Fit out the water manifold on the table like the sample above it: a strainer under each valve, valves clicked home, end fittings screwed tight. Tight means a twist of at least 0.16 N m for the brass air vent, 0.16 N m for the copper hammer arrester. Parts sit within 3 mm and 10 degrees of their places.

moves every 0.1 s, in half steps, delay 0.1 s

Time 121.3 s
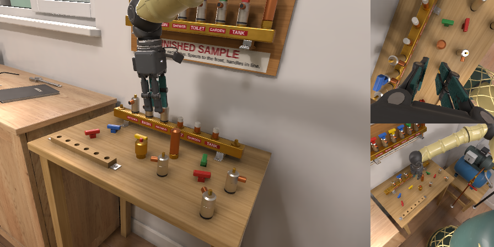C524 R487554392514599502474505404044e542461295

R530534397493482502500
R527538404493484502500
R517540428493488502500
R512538452494490500500
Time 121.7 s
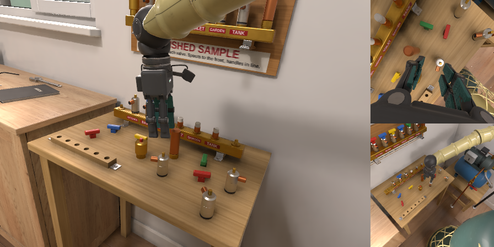C524 R493563371512599499487501401046e550464279

R507528477
R502518494
R498510499
R499506502
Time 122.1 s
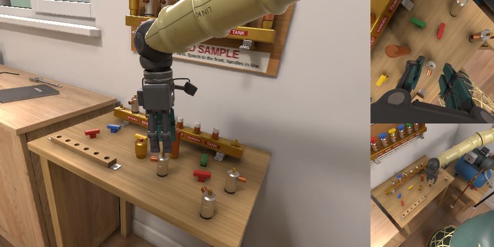C524 R493567369513599499488500401046e551466278

hold
hold
hold
R497512500
R497528500
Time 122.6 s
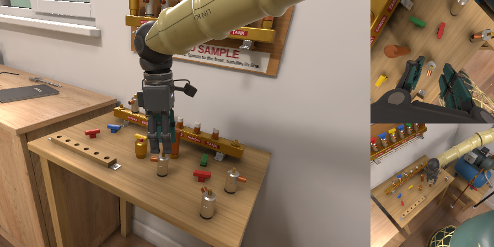C524 R493567369513599499488500401046e551466279

R499546502
R500554500e507536514
R498546499
R500530500502500501473
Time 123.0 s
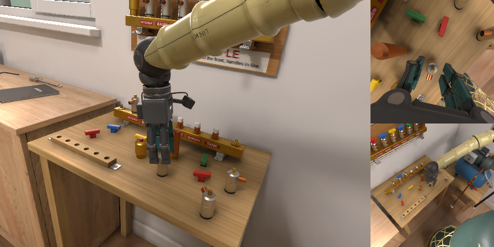C524 R493578369512599498488500401046e552473282

R500514500
hold
hold
R500496500
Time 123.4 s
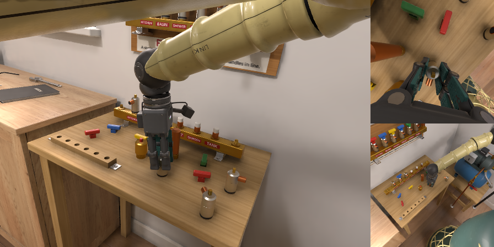C524 R493580369512599499488500401027e553474282

R499486502
R499470502
R501444508
R503422518498498499500
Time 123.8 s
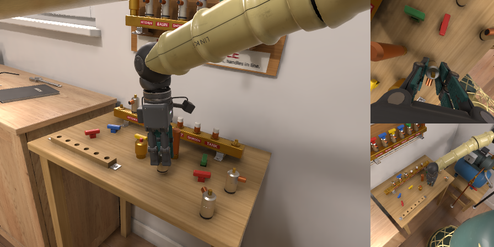C524 R494571370512599499488501401027e552470280

R507410541498486499500
R514410564500470500500e485472511
R521426583500450500500
R523444596500432500500
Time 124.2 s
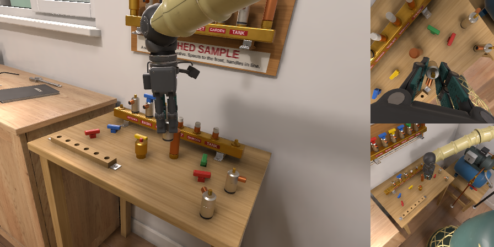C524 R496555383512599501511500401027e549463283

R522462603500424500500
R521476605500420500500
R522492600501420498500
R520502596503424500500
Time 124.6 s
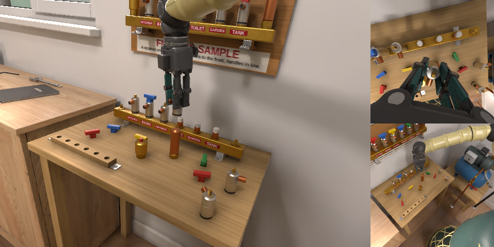C524 R501549405509599507566499425027e545468294

R514516575503438500500
R508528549504454498500
R505528525504474498500
R502520507
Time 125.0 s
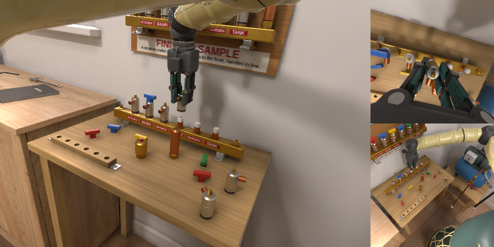C524 R504553418506599511588500452027e543475301

R500512500
R498506499
R498502499
hold
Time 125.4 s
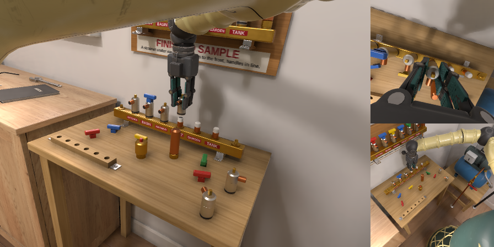C524 R503555418506599511588500453027e544476301

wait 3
R500506500500498500500
R500512500
R500518500
R498522499
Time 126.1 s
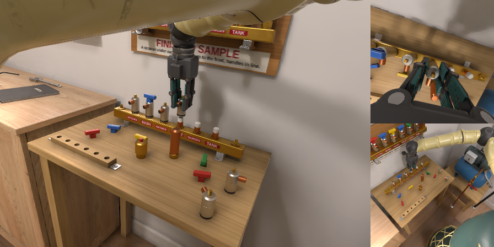C524 R504558418505599511588500453027e544477301

R498524499e504520501
R498522499
R500518500
R499512502500498500500
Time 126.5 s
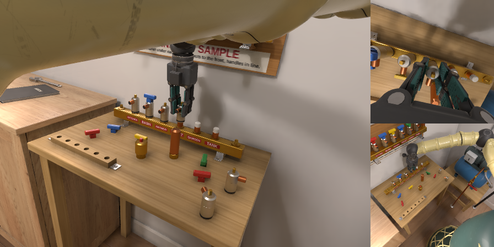C524 R504562417505599511588500453027e544480302

hold
hold
hold
R498508499
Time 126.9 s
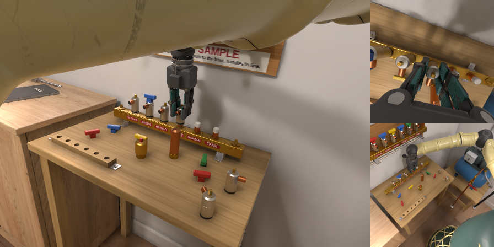C524 R504564418505599511589500454027e544481302

R498516499
R500520500
R500516500
R498514499
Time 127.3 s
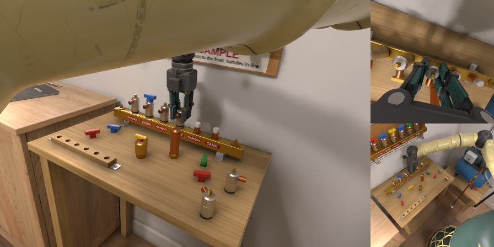C524 R504566418506599512589500454027e544482302

hold
hold
R498504499
R498498499
R498496499
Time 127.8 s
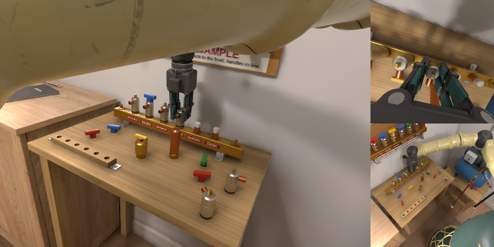C524 R504566418506599512589500454027e544482302

hold
hold
hold
R498500499498500499514
R498500499498500499513
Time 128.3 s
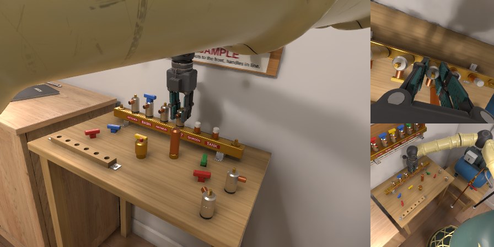C524 R504566418506599511589500454030e544482302

hold
hold
R500498500
R500488500
R498474499
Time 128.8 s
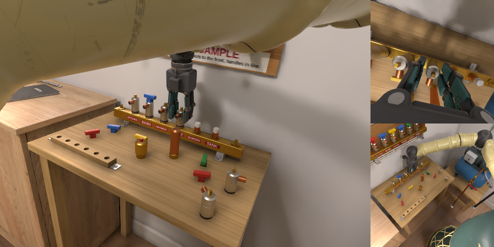C524 R503566417506599511589500454040e544481302

R497460500
R497452497
R508456478
R520466452499504502500
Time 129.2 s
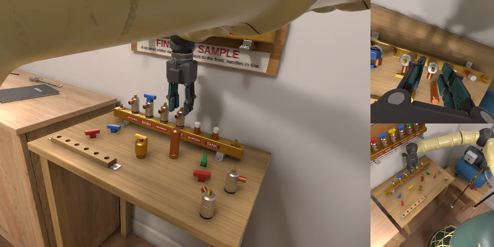C524 R504556415506599511589499454040e545476299

R537480429497522503500
R550492414495542503500
R555502405492558506500
R558506402491568508506
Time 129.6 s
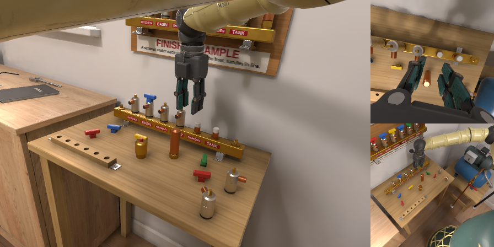C524 R512553400506600507576500435040e552472283

R559510400489574509500e532504414
R560514402491578513500
R560520402494580513500
R558522405497580513500
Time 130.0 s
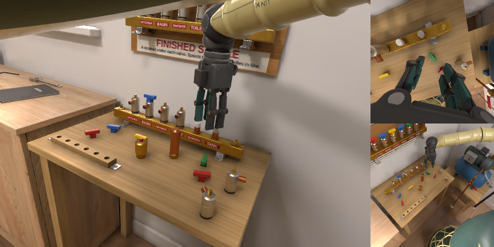C524 R527556376498600500522500402046e558474262

R551524412500574513500
R545528423500564513500
R531530445501550508500
R516532469500536506500
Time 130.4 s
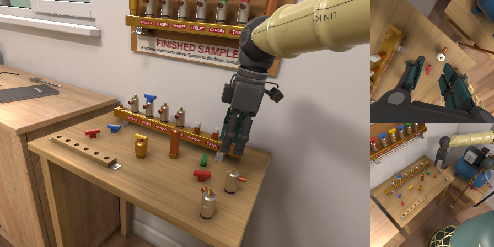C524 R537563359489599503473500404046e562478242

R506524487500520503500
R501516496
R500508500
R499504502
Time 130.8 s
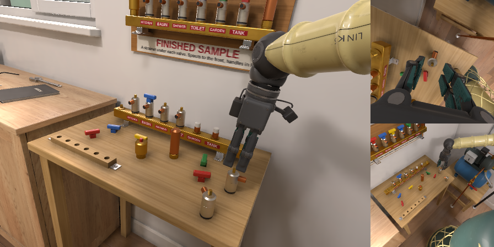C524 R538567357488599505464500407046e562479239

hold
hold
hold
R500514500
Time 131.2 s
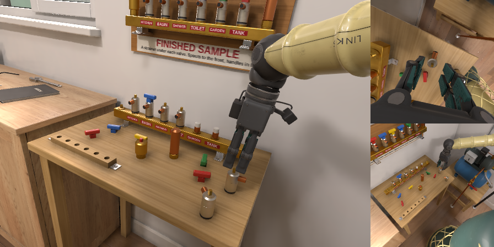C524 R538567357489599505464500407046e562480239

R500530500
R499546502
R499554502
R500544500
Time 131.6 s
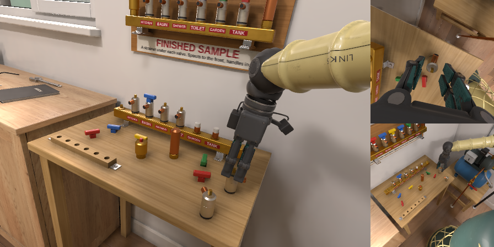C524 R538576358488599504464500407046e563483242

R498530499500500500473
R500512500
hold
hold
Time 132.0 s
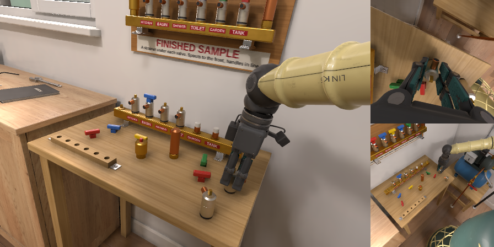C524 R538580357488599504464500407026e563485242

hold
R499488502500502500500
R498474506500508500500e500494494
R495460522501526498500
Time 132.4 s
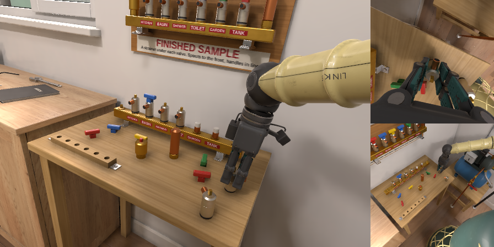C524 R538578358488599505462500408026e563484242

R493452542500546497500
R492446564498564499500
R489444580500580500500
R488444587501590498500
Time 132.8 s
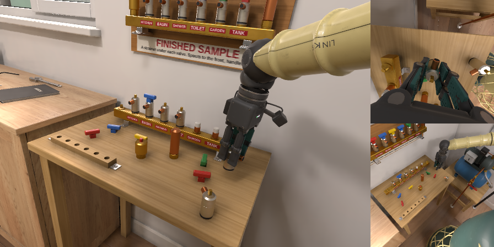C524 R536566371492599509424500435026e561476252

R487448589501592498500
R486450590501594498500e471456580
R487454592501594498500
R490462583501584498500
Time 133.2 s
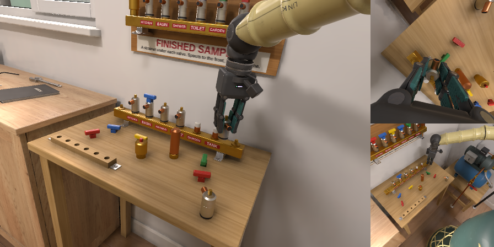C524 R534556391500599511400500502026e554466270

R490472570501570498500
R491488548503556500500
R495504525503540500500
R499512507501522498500
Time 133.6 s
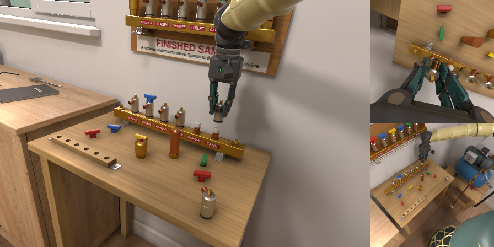C524 R532553402505599511410500544026e548461282

R499512502
R497510500
hold
hold
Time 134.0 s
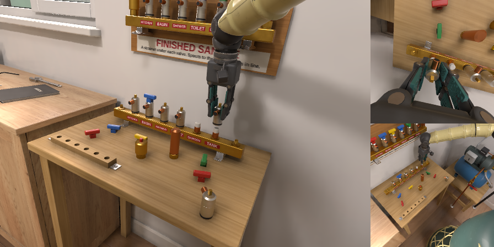C524 R532555403506599511412500547026e548462283

hold
R500500500
hold
hold
hold
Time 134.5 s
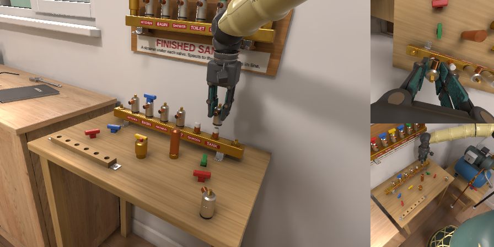C524 R532555403506599511412500547026e548462283

R499504502
R499512502
R499518502
R499522502
R500524500
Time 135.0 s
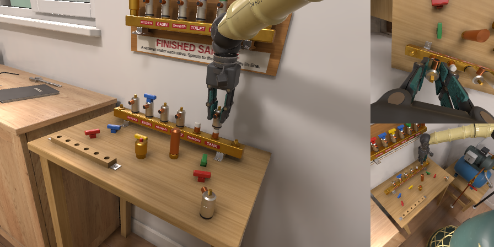C524 R532559403506599511412500547026e548464284

R500524500
R500520500
R500514500
R498506499
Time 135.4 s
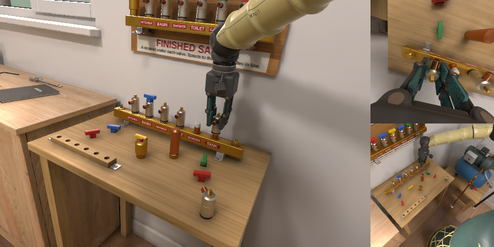C524 R532564403506599511412500547026e548466285

hold
hold
hold
R500506500
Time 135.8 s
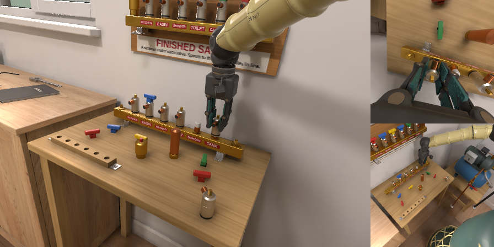C524 R532564403506599511412500547026e549466285

R498516499
R498520499
R498516499
R498516499
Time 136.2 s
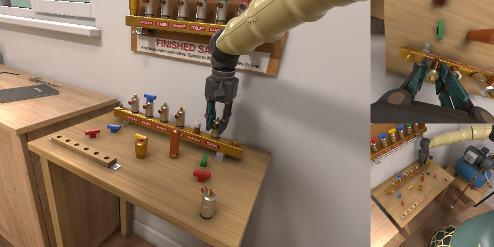C524 R532566403506599511412500547026e549467286

hold
hold
R498504499
R497496500
R496494499
